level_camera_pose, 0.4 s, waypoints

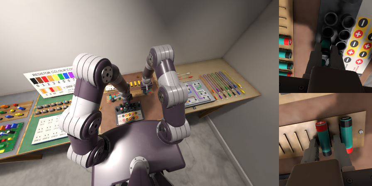R 55 720 458, 0 100 -1, 97 0 23, 30. L -97 675 316, -1 100 0, 23 0 -97, 17. Base. Camera 741, 0 85 52, 100 0 0
R514680364500600499597500523030 L476669329499600500523500403017 B500500500

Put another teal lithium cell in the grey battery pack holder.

R514680364500600499597500523014 L476669329499600500523500403032
